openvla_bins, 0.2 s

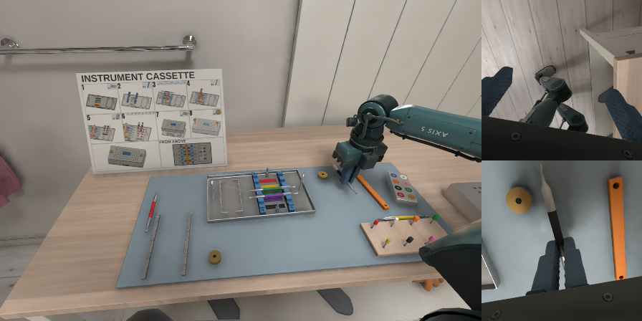R 294 52 618, 0 76 65, 98 -14 17, 8. L -487 245 219, -1 76 65, 30 -62 73, 110. Base. Camera 1310, 0 -76 -65

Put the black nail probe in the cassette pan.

98 118 106 127 85 92 0 128 128 128 128 128 128 255 128 128 128
